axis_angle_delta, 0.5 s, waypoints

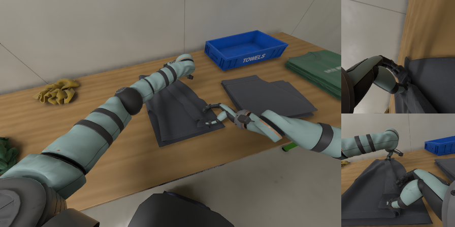R 507 -1 39, -21 80 -56, 97 26 0, 45, tips 13 10 104, 17 68 105, 4 68 105. L 752 261 34, -5 60 -80, -87 -41 -26, 37, tips 13 -15 104, 18 -64 105, 4 -66 105. Base. Head 18 38. Camera 218 26 432, 55 24 -80, 30 -95 -9

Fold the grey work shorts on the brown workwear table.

right position: 0.5 -1.2 0.9; gripper: 4.5; thumb: 0.0 0.0 0.0; index: 0.0 0.0 0.0; middle: -0.1 0.0 0.0
left position: 0.5 -0.8 1.0; gripper: 3.3; thumb: 0.0 -0.2 0.0; index: 0.0 0.2 0.0; middle: 0.0 0.3 0.0
base: 0.0 0.0 0.0
